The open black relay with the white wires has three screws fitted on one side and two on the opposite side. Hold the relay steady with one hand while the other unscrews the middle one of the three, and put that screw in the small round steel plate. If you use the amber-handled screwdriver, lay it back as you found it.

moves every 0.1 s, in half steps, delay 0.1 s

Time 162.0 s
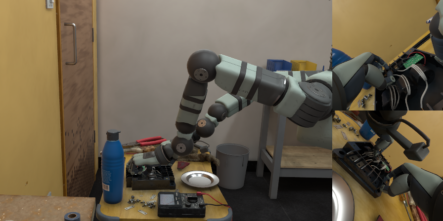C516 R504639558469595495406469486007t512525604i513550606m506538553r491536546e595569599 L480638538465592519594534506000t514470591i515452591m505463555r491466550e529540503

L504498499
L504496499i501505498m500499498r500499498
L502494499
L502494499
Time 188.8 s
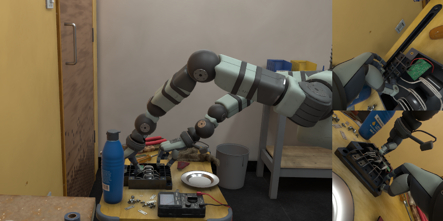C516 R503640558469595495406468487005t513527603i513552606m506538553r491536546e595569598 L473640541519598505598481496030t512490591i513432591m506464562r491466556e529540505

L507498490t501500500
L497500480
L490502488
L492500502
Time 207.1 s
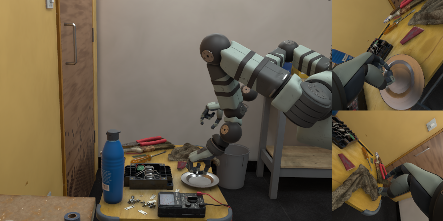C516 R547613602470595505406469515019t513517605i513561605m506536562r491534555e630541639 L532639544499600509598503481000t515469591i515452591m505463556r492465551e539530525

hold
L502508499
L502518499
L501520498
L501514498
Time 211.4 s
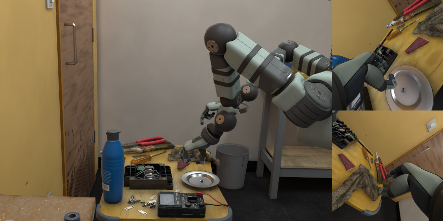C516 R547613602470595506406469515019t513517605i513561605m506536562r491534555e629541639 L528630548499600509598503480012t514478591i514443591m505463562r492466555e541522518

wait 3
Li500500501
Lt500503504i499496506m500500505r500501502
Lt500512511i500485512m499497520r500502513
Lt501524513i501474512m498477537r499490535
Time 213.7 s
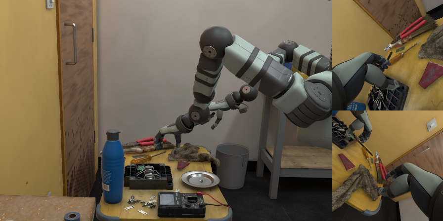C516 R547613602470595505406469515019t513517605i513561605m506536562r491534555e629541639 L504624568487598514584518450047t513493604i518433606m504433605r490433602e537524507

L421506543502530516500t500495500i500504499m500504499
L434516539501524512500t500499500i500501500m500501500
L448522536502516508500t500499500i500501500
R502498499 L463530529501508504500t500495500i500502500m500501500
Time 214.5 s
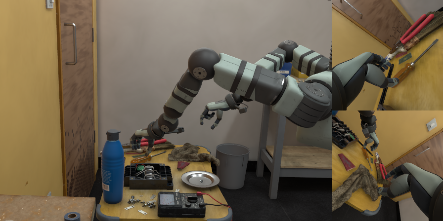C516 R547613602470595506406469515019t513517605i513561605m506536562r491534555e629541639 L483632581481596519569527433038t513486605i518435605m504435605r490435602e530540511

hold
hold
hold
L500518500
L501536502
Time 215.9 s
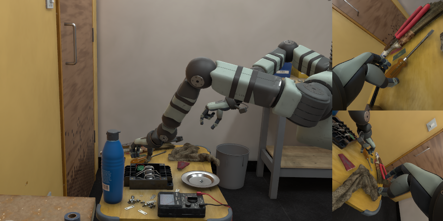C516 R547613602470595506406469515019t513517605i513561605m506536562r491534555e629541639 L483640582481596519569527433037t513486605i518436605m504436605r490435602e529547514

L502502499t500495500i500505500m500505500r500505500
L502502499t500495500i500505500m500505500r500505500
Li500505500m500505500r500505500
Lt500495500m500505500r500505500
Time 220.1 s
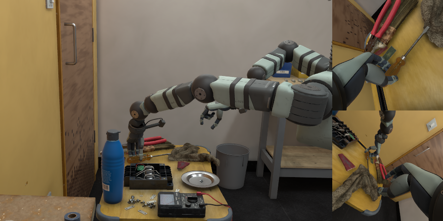C516 R547613602470595505406469515019t513517605i513561605m506536562r491534555e629541639 L480641586512595471537469413023t514480605i517444605m504444605r490445602e535562535

Lt499506500i500491500m500493500r500492500
Lt499509500i500486500m500491500r500489500
Lt499507500i500485500m500491500
Lt500503500i500486500m500493500r500495500
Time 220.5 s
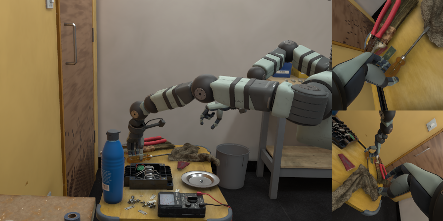C516 R547613602470595506406469515019t513517605i513561605m506536562r491534555e629541639 L480641585512595472537469413033t513485605i517440605m504439605r490438602e535562535

Li500488500m500495500
Lm499496500
L504502499i500490500
L504500499m499498501
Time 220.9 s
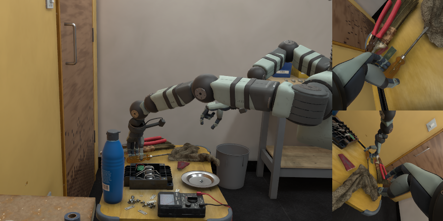C516 R547613602470595506406469515019t513517605i513561605m506536562r491534555e629541639 L480641585512595472537469412043t513488605i517433605m503432605r490433602e535562535

L503492497501500502500m500499501
L503482497503498503500m500501501
L505468495507494504500i500498501m501502500
L506456492510492506500i500506501m500502500
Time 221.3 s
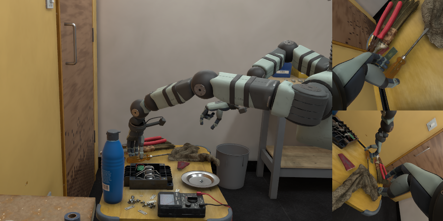C516 R546613603470595505406470515019t513517605i513561605m506536562r491534555e629541639 L480639585511596473539471412048t513488605i517425605m503431606r490433602e535558534

L511448480512492507500i500508501
L518444468514492506500i500507500m500501500
L526436453517490508500
L532434443517488510500
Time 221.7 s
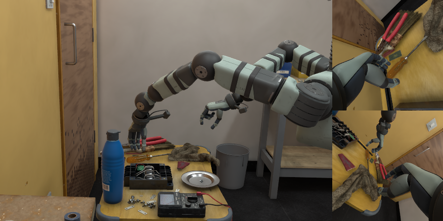C516 R547613602470595505406469515019t513517605i513561605m506536562r491534555e629541639 L482628581508598483545482413043t513488605i517432606m503433606r490433602e534543526

L535432440517488510500e510422410
L534436445517488508500e512438411
L529448456514490506500
L520464467510492506500
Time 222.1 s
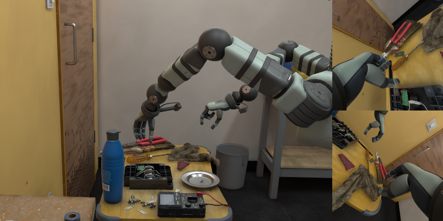C516 R547613602470595506406469515019t513517605i513561605m506536562r491534555e629541639 L488615570502600497554496416043t513488605i517433605m503433606r490433602e536526507

L512482482
hold
hold
hold
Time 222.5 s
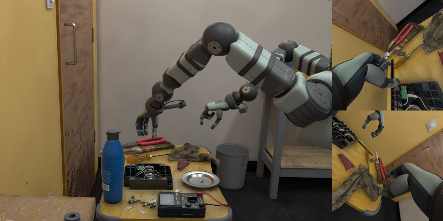C516 R547613602470595506406469515019t513517605i513561605m506536562r491534555e629541639 L490611567500600500556500417043t513488605i517433605m503433606r490433602e538521500

L498502509500496500500t500499500i500502500m500502500r500502500
L495510520500490500500t500495500i500505500m500506500r500505500
L492522538500482500500t500492500i500509500m500509500r500509500
L488532553500474500500t500489500i500511500m500511500r500511500
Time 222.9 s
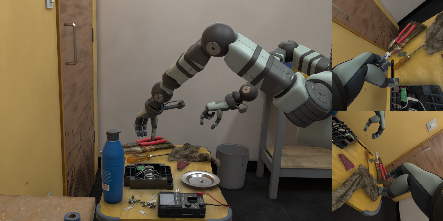C516 R547613602470595506406469515019t513517605i513561605m506536562r491534555e629541639 L489613569500600500560500420037t513486605i517436606m503436606r490436602e538522503

L485538565498470501500t500495500i500506500m500506500r500505500
L482542568498466501500t500495500i500505500m500504500r500504500
L483544571500464500500t500498499m500502499r500502500
L482544569500466500500t500492498i500506499m500503499
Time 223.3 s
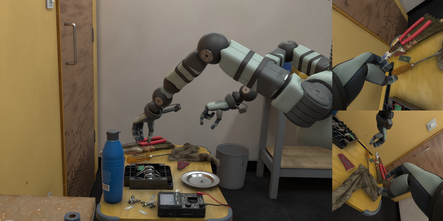C516 R547613602470595506406469515019t513517605i513561605m506536562r491534555e629541639 L485622583501600499576499435021t513478605i517445606m503445606r490444602e537529518

L483544565500468500500t500498500i500501500m500501500
L485542556500474500500t500495499i500503499m500502500
L489544541501482502500t499502501i500498500m500499500
L491542526499490502500
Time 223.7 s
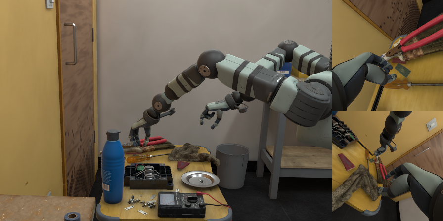C516 R547613603470595506406469515019t513517605i513561605m506536562r491534555e629541639 L481631596502600499588498452013t513473604i517448605m503447605r490445602e539543535

L493538512m500499500
L495534505500498500500t500501500
L498528501
L500520500
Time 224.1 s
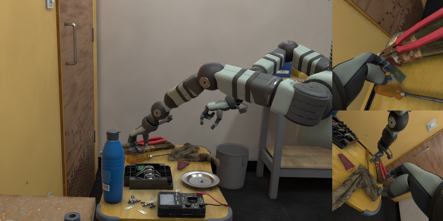C516 R547613602470595506406469515019t513517605i513561605m506536562r491534555e629541639 L480639599502600499590498456017t512475605i517446605m503446605r490445602e540553541

L499512498
L501506498
hold
hold
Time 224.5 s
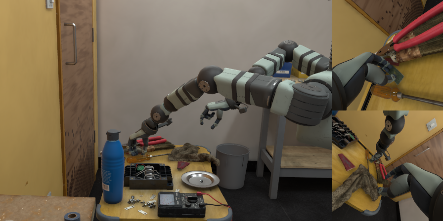C516 R547613603470595505406469515019t513517605i513561605m506536562r491534555e629541639 L480642599502600499589498455017t512475604i517446605m503446605r490445602e540556541

hold
hold
hold
L501496498
hold
L501498498
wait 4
L501502498
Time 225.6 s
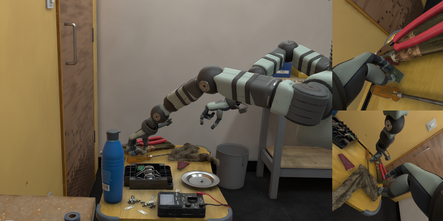C516 R547613602470595505406469515019t513517605i513561605m506536562r491534555e629541639 L480642599502600499590498455017t512475604i517446605m503446605r490445602e540556541

L501506498
L501506498500496500500
L503504497500490500500
L503504497500480500500
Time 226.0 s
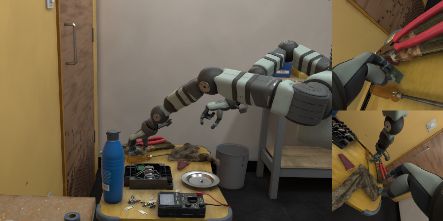C516 R547613602470595506406469515019t513517605i513561605m506536562r491534555e629541639 L479642599502600499590498457016t512475604i517447605m503446605r490445602e540557541

L503504497500472500500
L503502497498466501500i500499501
L503502497498462501500
L503502497500460500500i500498501m500499501
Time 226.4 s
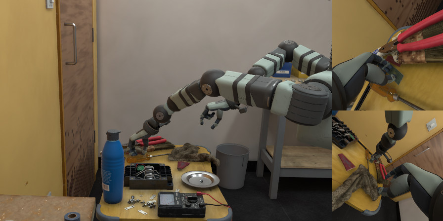C516 R547613602470595505406469515019t513517605i513561605m506536562r491534555e629541639 L479642599501600499597499476016t512475604i517447605m503446605r490445602e543559545

L503504497500460500500
L503504495500460500500i501497501
L505504495499462498500
L505502496499468498500i500496501m500499500
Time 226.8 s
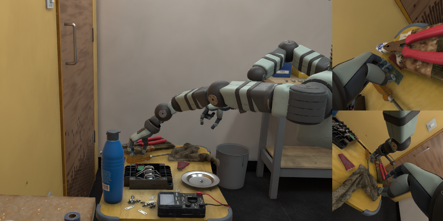C516 R547613603470595505406469515019t513517605i513561605m506536562r491534555e629541639 L479642598501600500600499504016t512475604i518447605m503446605r490445602e550570552

L510502499500476500500
hold
Li500497500
hold
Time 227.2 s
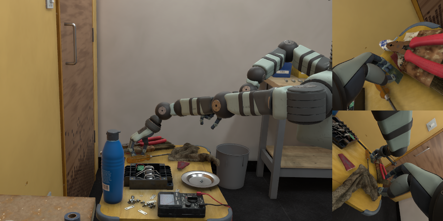C516 R547613603470595505406469515019t513517605i513561605m506536562r491534555e629541639 L479642599501600501598499518017t513475604i518445605m503445605r490445602e554579554

hold
L505498495
L505492495m500501500
L502478491500502500500i500499500e492466502
L500464485500506500500i500501500e484428500
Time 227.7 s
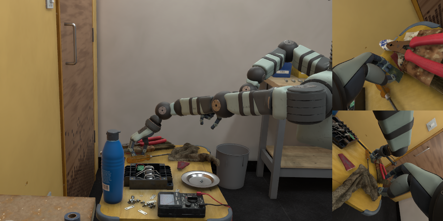C516 R547613603470595505406469515019t513517605i513561605m506536562r491534555e629541639 L479642598502600500598498518018t513475604i518444606m503446605r490445602e554579554

L500450479500514500500i500502500e467394486
L500444471500522500500i500502500e459380464
L503444458500528500500e458376445
L507450444499532498500
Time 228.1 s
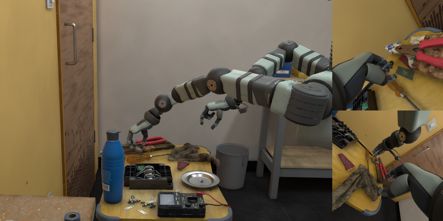C516 R547613603470595505406469515019t513517605i513561605m506536562r491534555e629541639 L478632594501600500600499506017t513475604i518445605m503446605r490445602e548558551

L510454433499534498500
L510456426500534500500
L509456423500534500500
L510456424500534500500
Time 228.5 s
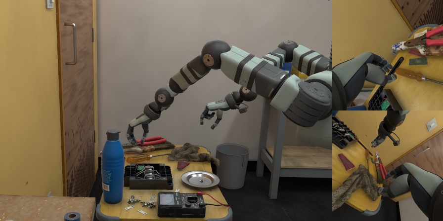C516 R547613603470595505406469515019t513517605i513561605m506536562r491534555e629541639 L480622581500600500598500482017t513475604i518446605m503446605r490445602e542535534

L510456426500534500500
L510460431500532500500
L507466444500526500500
L505476459500518500500
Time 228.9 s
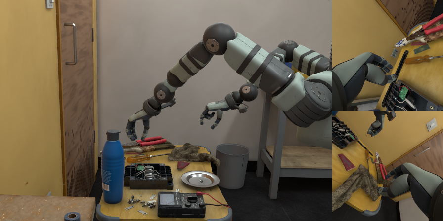C516 R547613602470595505406469515019t513517605i513561605m506536562r491534555e629541639 L481613566500600500592500460017t513475604i518446605m503446605r490445602e540522515

L504488478499510498500
hold
L502498499
hold
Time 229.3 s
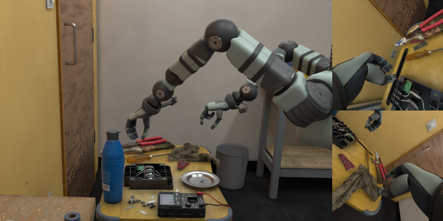C516 R547613602470595506406469515019t513517605i513561605m506536562r491534555e629541639 L481611562500600500589500454017t513475604i518446605m503446605r490445602e541520508

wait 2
L505492495t500504500i500497500m500496500r500496500
L507486488t500507500i500493500m500492500r500493500
L510482483t500510500i500490500m500490500r500490500
L510482483t500511500i500489500m500489500r500489500
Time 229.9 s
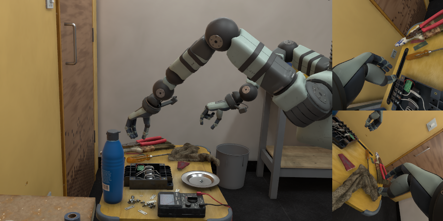C516 R547613602470595505406469515019t513517605i513561605m506536562r491534555e629541639 L482610561500600500589500454022t512478604i518443605m503443605r490442602e541518507

L510482483
L510484485
L506488490
hold
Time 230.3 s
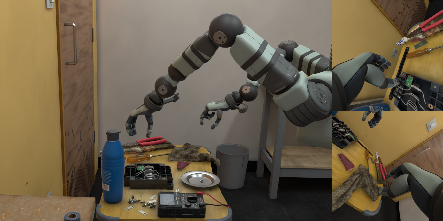C516 R547613602470595506406469515019t513517605i513561605m506536562r491534555e629541639 L483607558500600500589500454043t512488604i518433605m503432605r490432602e543516503

hold
L502498499
hold
hold
